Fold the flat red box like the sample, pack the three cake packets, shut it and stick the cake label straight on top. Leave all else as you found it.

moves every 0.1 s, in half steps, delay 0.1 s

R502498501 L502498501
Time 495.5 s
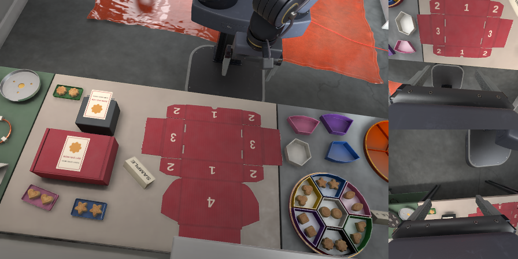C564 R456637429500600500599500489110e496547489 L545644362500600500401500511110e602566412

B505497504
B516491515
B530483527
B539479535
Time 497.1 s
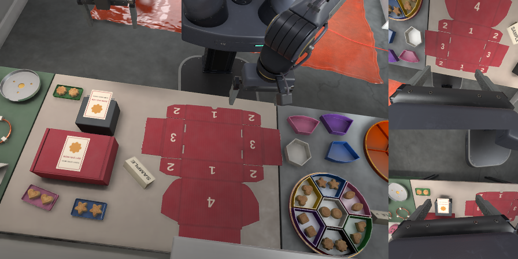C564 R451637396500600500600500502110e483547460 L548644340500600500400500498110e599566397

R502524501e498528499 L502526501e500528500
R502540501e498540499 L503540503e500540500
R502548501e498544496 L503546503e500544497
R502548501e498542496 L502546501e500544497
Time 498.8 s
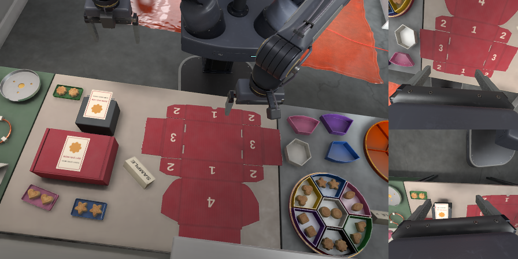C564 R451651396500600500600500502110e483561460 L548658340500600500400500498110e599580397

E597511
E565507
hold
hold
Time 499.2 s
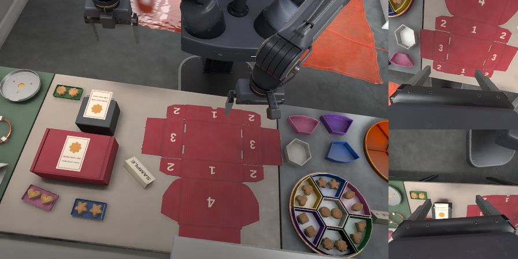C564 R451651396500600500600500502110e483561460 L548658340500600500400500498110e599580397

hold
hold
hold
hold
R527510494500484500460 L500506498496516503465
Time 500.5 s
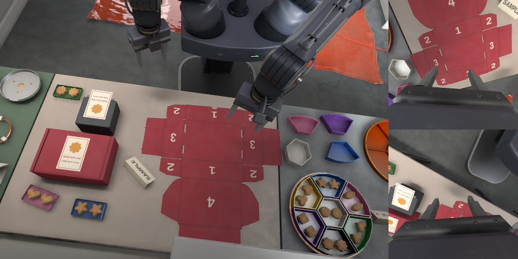C564 R481666387500600501585500553056e478562452 L546666335487599493413492548075e606584393

R576534482500462498460 L496520489491536508500
R576534480500464500460 L495520487493536507500
R576534480498464500500 L495522487493536507500
R574534483498464498500 L495520487492536510500
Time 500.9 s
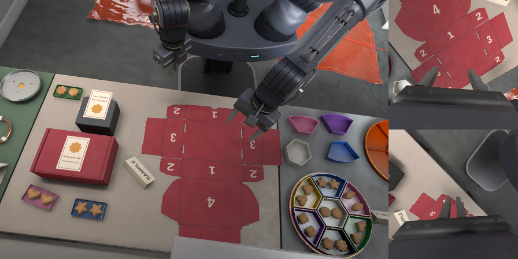C564 R497673383499600500567500574000e475565439 L544671332479597492430490571075e609588389

R574536483500462498500 L496522489492536510500
R572534483500462500500 L496520489491534508500
R566530484500464500500 L496520489493534507500
R554522487498464500500 L496516489493536507500
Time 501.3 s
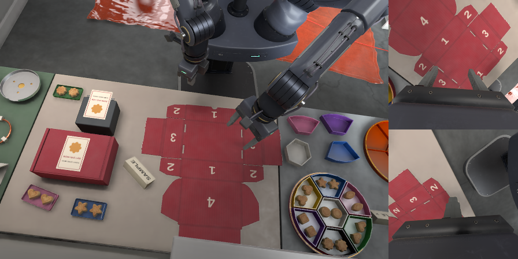C564 R512681379500600501544500590000e476569423 L543676329471595494452491587075e613594385

R539516490498464498500 L496516491491536508500
R522508496500478498500 L496512493491536508500
L496512493491536508500
L499510494493534507500
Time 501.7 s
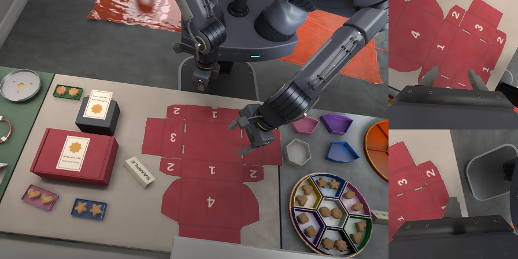C564 R518683377500600500528500596000e477571418 L542679327464593497478495597075e616600381

L499510496494536509500
L499508494492536510500
L499508496491534508500
L498502498495520505500
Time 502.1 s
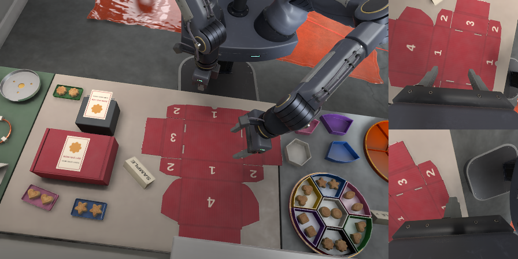C564 R518683377500600500528500596000e477571418 L542681325458591502504500600075e619607378

hold
L500498502500500500500
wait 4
R501498504 L503496504
hold
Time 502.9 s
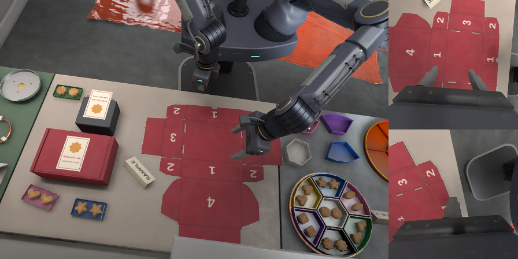C564 R518683378500600500528500596000e477571418 L542681325458591503507500600075e619607378

hold
hold
L479536496e482532483
L460572492
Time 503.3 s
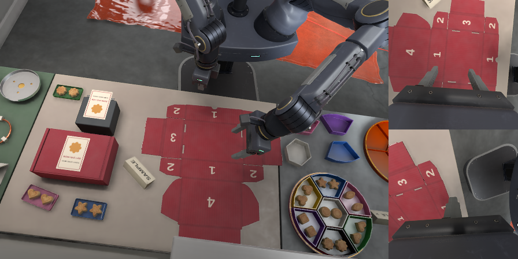C564 R518683378500600500528500596000e477571418 L539687325458591503507500600075e618610377

L462586494
L476578495
L489558498
L496536501
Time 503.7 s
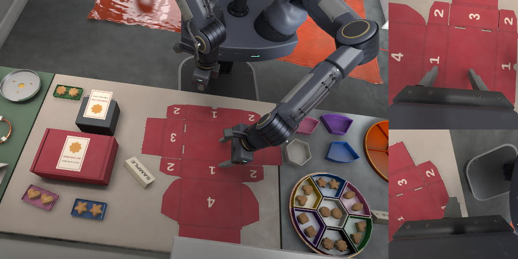C564 R518683378500600500528500596000e477571418 L534702323458591503507500600075e612620373

L500518502
L501508504
L495508513
R500504502 L489508525
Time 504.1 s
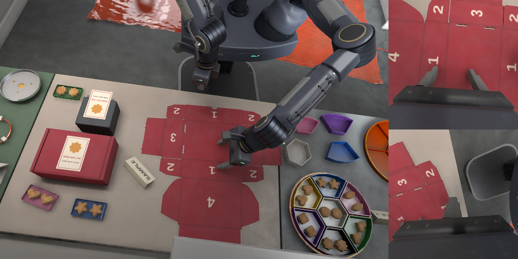C564 R518683378500600500528500596000e477571418 L534702324457590503507500600075e612620373

R497534517 L482508532
R494566530 L480508533
R492570532 L478508533
R493552526e505520466 L480508531
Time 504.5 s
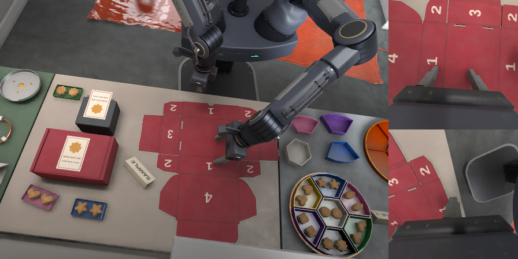C564 R517695382500600500528500596000e478574411 L531702329458591503507500600075e611618373

R497528517e500514482 L486508523
hold
hold
hold
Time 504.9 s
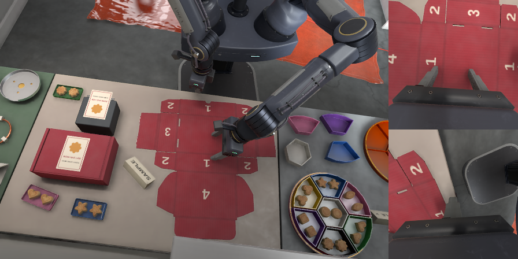C564 R516698384500600500528500596000e478576409 L529702331458591503507500600075e610617374

R499512494500498500500
R498526488500496500500
R498526490
R498518492498498500500
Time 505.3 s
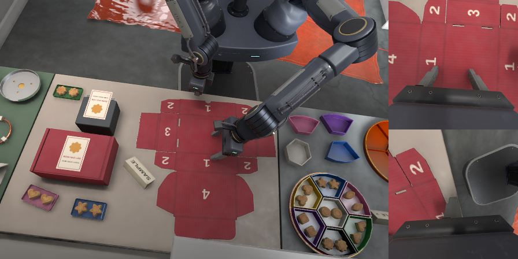C564 R516703383500600500526499596000e479578405 L529702331458591503507500600075e611617374

R499508496
hold
hold
R501502494 L497516507
R499500486500498500500 L497524507
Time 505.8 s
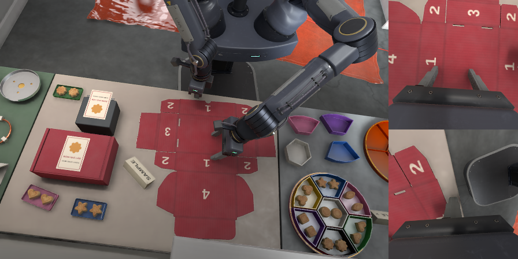C564 R516704382500600500526500597000e479579404 L529702331458591503507500600075e610617374

R498500480
R499500484500500498500
R499498486496502489500
R499498486492500479500
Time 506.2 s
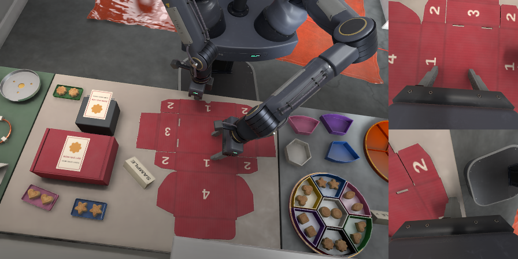C564 R516704380501600501525499597000e477580404 L529702331457590503507500600075e611618374

R500496488490500473500
R501496487488500472500
R501496487488498474500
R501494485487494476500
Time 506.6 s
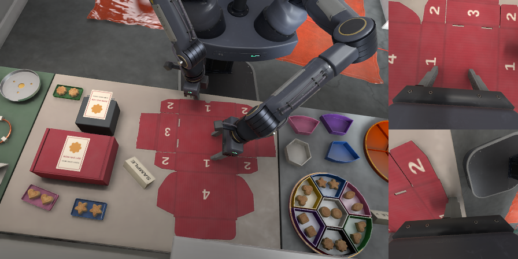C564 R516703380522597496524498597000e466582409 L529702331457590503506500600075e611618374

R501492485485488479500
R501492487484484481500
R501490487483480487500
R501486487482478491500
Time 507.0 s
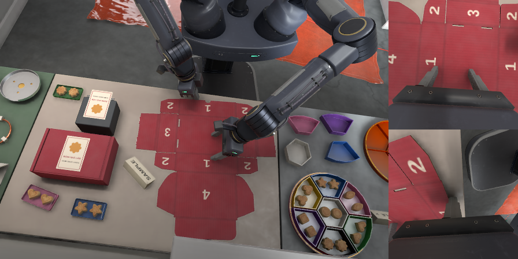C564 R515702379535594492514503599000e456587414 L529702331457590502506500600075e611618374

R501484487480478494500
R501482485479480496500
R503476485475484499500
R502468479473488499500
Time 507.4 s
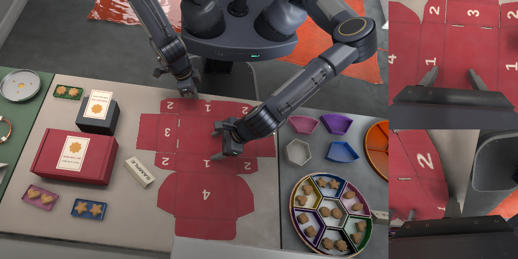C564 R515699378539591485498517599000e452587419 L529702331457590502506500600075e611617374

R504464469475492499500
R505466456482500502500
R503472446491506504500
R501482436497510507500
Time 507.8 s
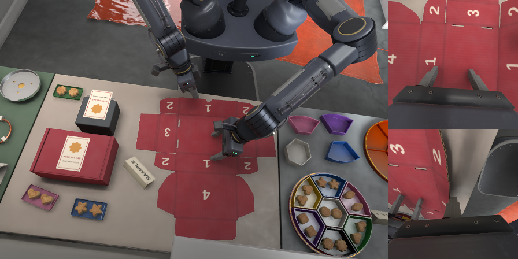C564 R515692371537590476496528596000e455583423 L529702331457590502506500600075e610618373

R496496442502514510500
R495504444504514509500
R495514446504512509500
R494526452502508510500
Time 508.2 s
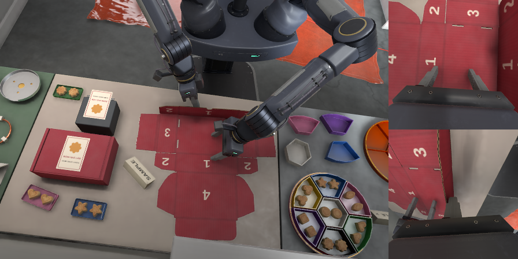C564 R515692361530592476503525597000e460583415 L529702331457590502506500600075e611618373

R496536460502506508500
R496540472
R497530484
R496526491500500502500
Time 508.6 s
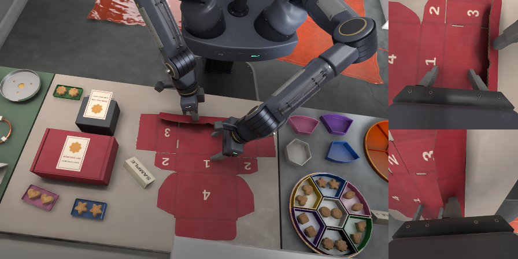C564 R514697354526593475504524597000e463586408 L529702331457590502506500600075e610618373

hold
hold
hold
hold
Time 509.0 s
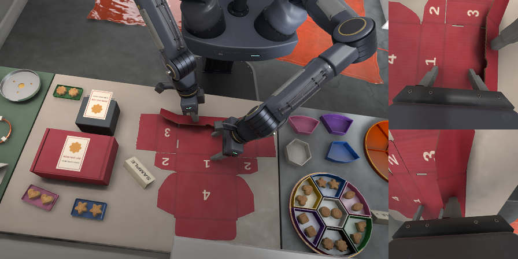C564 R514697354525594475504525597000e463586408 L529702331457590502506500600075e610618373

hold
hold
hold
hold
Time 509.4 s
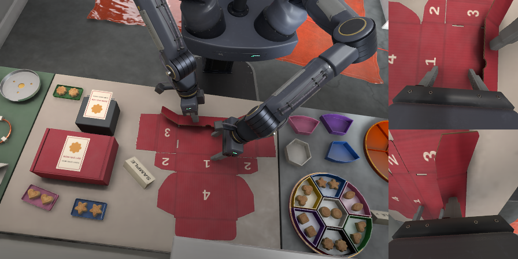C564 R514698354525594475504525597000e463586407 L529702331457590502506500600075e611618373

hold
hold
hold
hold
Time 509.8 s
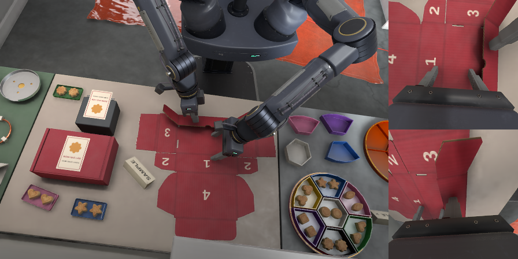C564 R514698353525594475504525597000e463586407 L529702331457590502506500600075e611618373

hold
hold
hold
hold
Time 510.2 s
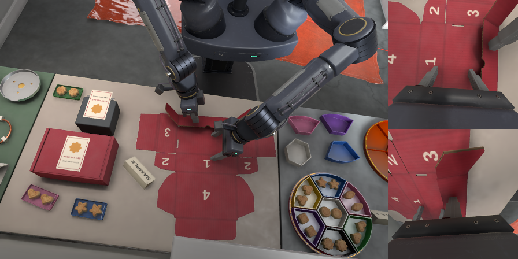C564 R514698353525594475504525597000e463586407 L529702331457590502506500600075e611618373

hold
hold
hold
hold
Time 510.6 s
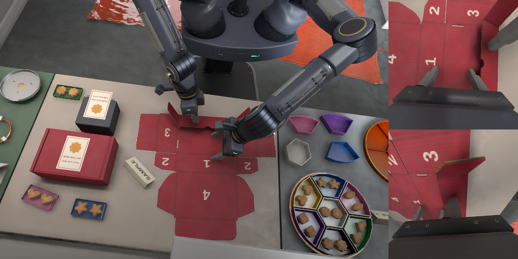C564 R514699353525594475504525597000e463586407 L529702331457590502506500600075e611618373

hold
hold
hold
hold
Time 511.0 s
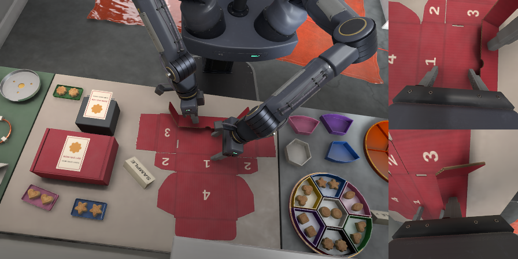C564 R514699353525594475504525597000e463587407 L529702331457590502506500600075e611618373

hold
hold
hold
R490478512506502501500
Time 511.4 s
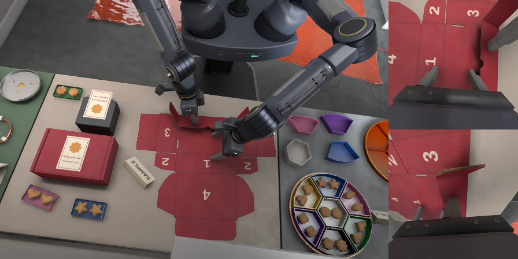C564 R514699353525594475504525597000e463587406 L529702331457590502506500600075e611618374

R486452530513502501500
R483454557513500503500
R484470579513500503540
R471490586513500503540e487478554
